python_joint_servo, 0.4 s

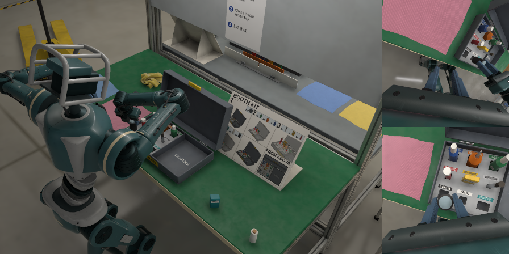R joints 101 -2 -107 104 -108 69 91, 385 113 930, 37 15 -92, 35 -94 -1, 35. L joints 125 95 -123 119 -68 78 -148, 342 337 984, 7 -46 -88, 14 -87 47, 30. Torso joints 391. Base. Camera -535 -973 2094, 60 47 -65, 63 -78 1
right.servo_j([1.759, -0.037, -1.866, 1.814, -1.887, 1.204, 1.596])
right.gripper.move(0.035)
left.servo_j([2.190, 1.666, -2.147, 2.076, -1.185, 1.368, -2.585])
left.gripper.move(0.030)
torso.move(0.391)
base.move(0.000, 0.000, 0.000)

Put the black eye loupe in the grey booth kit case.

right.servo_j([1.723, -0.096, -1.881, 1.744, -1.907, 1.193, 1.596])
right.gripper.move(0.031)
